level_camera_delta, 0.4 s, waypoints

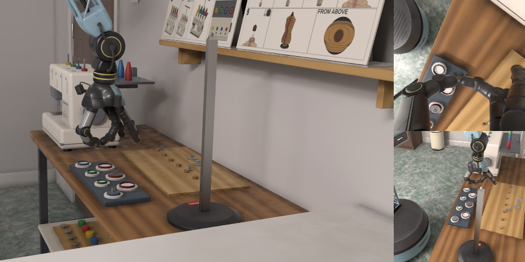R -256 352 1434, -8 99 7, 61 -1 80, 5, tips 0 -16 157, 30 116 164, 0 12 160, -30 116 164. Camera 418, 1 21 98, 100 -4 0

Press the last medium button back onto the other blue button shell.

R467501459499494501498t500500500i500501499m500499500r500500500
